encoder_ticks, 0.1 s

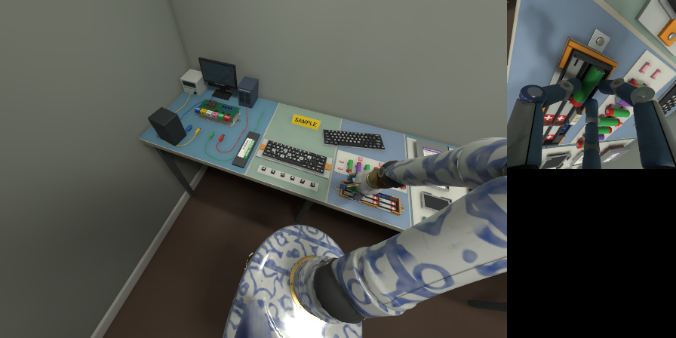R joints 41 22 27 134 -27 8 10, 457 -92 36, 34 0 -94, 94 -1 34, 25, tips 0 -24 146, 16 10 146, -16 10 146. Torso joints 484. Camera 4 176 691, 49 19 -85, 36 -93 0
2512,2296,2353,3571,1738,2140,2159,25,0,-24,146,16,10,146,-16,10,146,484

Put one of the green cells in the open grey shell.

2520,2293,2360,3573,1741,2143,2155,36,0,-25,146,22,13,146,-22,13,146,484
